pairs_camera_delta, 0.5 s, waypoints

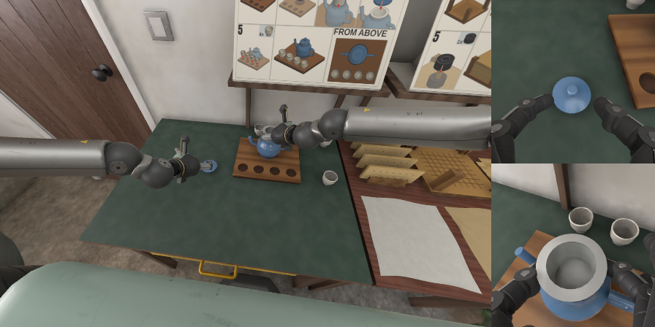R 103 -119 706, -28 -18 94, 93 -28 23, 48, tips 0 -35 145, 23 78 145, 0 30 146, -23 79 145. L -166 -9 663, 22 -14 97, 96 23 -19, 40, tips 0 30 145, 23 -100 131, 0 -28 147, -23 -102 129. Base. Camera 1384, 0 -62 -78

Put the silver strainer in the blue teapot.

R: position x=+0 y=+6 z=+8 rotation rx=+0.1 ry=+0.0 rz=+0.0 grip=-15 thumb thumb_x=+0 thumb_y=+9 thumb_z=-1 index index_x=+0 index_y=+1 index_z=+0 middle middle_x=+0 middle_y=-14 middle_z=-3 | L: grip=-1 thumb thumb_x=+0 thumb_y=+0 thumb_z=+0 index index_x=+0 index_y=-3 index_z=-3 middle middle_x=+0 middle_y=+0 middle_z=+0 ring ring_x=+0 ring_y=+0 ring_z=+0 | base forward=+0 left=+0 turn_left=+0.0
